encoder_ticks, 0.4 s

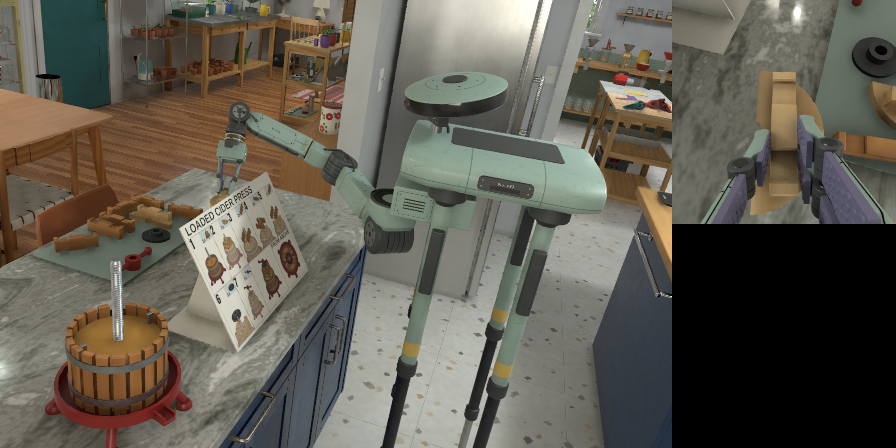R joints 60 97 -72 66 -53 106 -80, 755 -138 118, -9 59 -80, 99 16 1, 21. Torso joints 619. Base. Camera 133 1447 808, 15 -90 -41, -97 -22 13
2727,3148,1225,2799,1447,3255,1133,21,619,0,0,2048

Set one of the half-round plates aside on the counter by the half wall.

2802,3211,1091,2742,1533,3301,922,0,618,0,0,2048
